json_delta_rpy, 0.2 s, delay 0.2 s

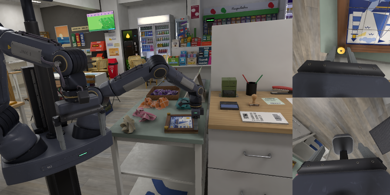R 445 5 306, 0 0 -100, 0 -100 0, 110. L 253 716 44, 0 0 -100, -65 76 0, 34. Base. Camera 1002 -149 576, -79 55 -28, 59 81 -8

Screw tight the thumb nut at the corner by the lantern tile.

{"left": {"grip": 0.14}}
